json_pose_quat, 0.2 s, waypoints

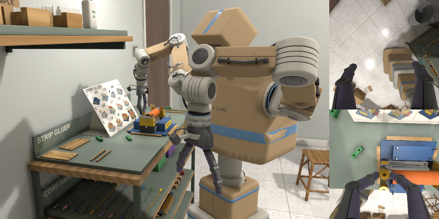R 30 -617 953, 0 0 -100, -82 -58 0, 21, tips 0 -18 145, 0 19 146. L 391 219 995, 0 0 -100, 0 -100 0, 126, tips 0 75 146, 0 -74 147. Base. Camera 876 728 1354, -58 -78 -24, -80 60 -1
{"right": {"position": [0.030, -0.617, 0.953], "rotation": [0.002, -0.888, 0.460, -0.001], "gripper": 0.021, "thumb": [0.000, -0.018, 0.145], "index": [0.000, 0.019, 0.146]}, "left": {"position": [0.391, 0.219, 0.995], "rotation": [0.000, -1.000, 0.000, 0.001], "gripper": 0.126, "thumb": [0.000, 0.075, 0.146], "index": [0.000, -0.074, 0.147]}, "base": [0.000, 0.000, 0.000]}

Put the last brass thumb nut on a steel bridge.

{"right": {"position": [0.031, -0.617, 0.953], "gripper": 0.005, "thumb": [0.000, -0.010, 0.142], "index": [0.000, 0.005, 0.142]}}
